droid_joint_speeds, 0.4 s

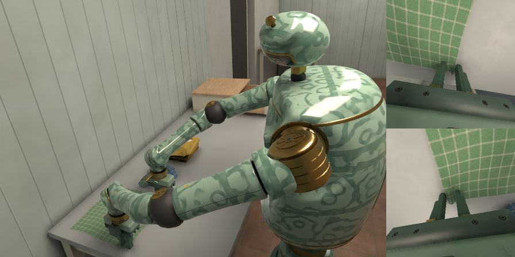R joints 76 8 -99 54 101 -80 -8, 555 -72 793, 3 1 -100, 99 -17 3, 22. L joints 73 15 -89 46 99 -82 -44, 593 168 793, 4 -1 -100, -98 19 -4, 22. Torso joints 344. Base. Camera 95 775 1558, 30 -85 -43, -95 -28 -9

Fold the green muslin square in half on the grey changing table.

[0.00, -0.02, 0.01, -0.06, -0.01, 0.01, -0.03, 0.89, 0.00, -0.04, 0.02, -0.09, 0.00, 0.01, -0.06, 0.88, 0.000, 0.000, 0.000, 0.000]
